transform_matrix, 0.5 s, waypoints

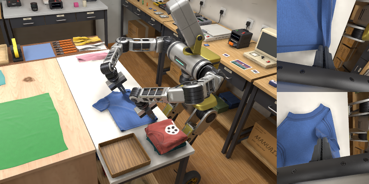R 412 -112 919, -49 1 -87, -87 2 49, 2. L 349 138 895, -52 1 -86, -85 1 52, 3. Base. Camera 905 961 1767, -39 -71 -58, -89 45 5
right matrix: -0.021 -0.873 -0.487 0.412 -1.000 0.016 0.014 -0.112 -0.005 0.487 -0.873 0.919; gripper: 0.002
left matrix: -0.014 -0.855 -0.518 0.349 -1.000 0.011 0.008 0.138 -0.001 0.519 -0.855 0.895; gripper: 0.003
base: 0.000 0.000 0.000

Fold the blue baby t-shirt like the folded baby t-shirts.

right matrix: -0.022 -0.823 -0.568 0.437 -1.000 0.013 0.020 -0.112 -0.009 0.568 -0.823 0.891; gripper: 0.000
left matrix: -0.013 -0.794 -0.608 0.354 -1.000 0.010 0.008 0.138 -0.001 0.608 -0.794 0.888; gripper: 0.006
